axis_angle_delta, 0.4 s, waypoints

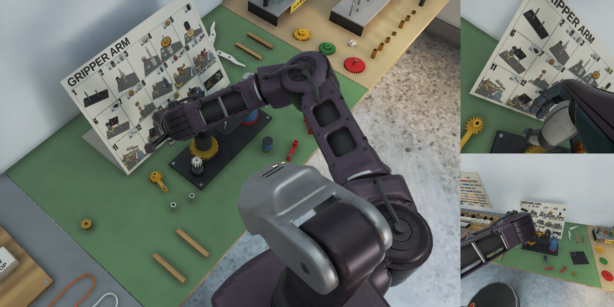R 585 -34 143, 1 -1 -100, 100 1 1, 22, tips 12 22 104, 20 56 105, 5 56 105, -8 34 55, -18 33 50. Base. Camera -8 121 1022, 46 -26 -85, -49 -87 0

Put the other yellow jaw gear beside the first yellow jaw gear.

position: -0.8 5.4 -7.2; rotation: 0.29 0.26 0.92 2.2; gripper: 2.2; thumb: 0.0 0.0 0.0; index: 0.0 0.0 0.0; middle: 0.0 -0.1 0.0; ring: 0.0 0.0 0.0; little: 0.0 0.0 0.0
base: 0.0 0.0 0.0
